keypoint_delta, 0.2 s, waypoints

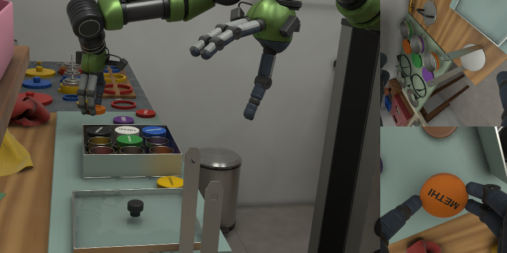R -218 367 1297, -1 100 -1, -17 -2 -99, 50, tips 0 -34 145, 12 34 146, -12 33 146. L 70 171 783, -54 72 -43, 57 69 44, 126, tips 0 75 145, 12 -74 147, -12 -74 147. Base. Camera 457, 2 30 95, 100 -7 0

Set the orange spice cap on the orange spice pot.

R518499478508500480490499515t500514497i500488498m500490498 L500500500 B500500500
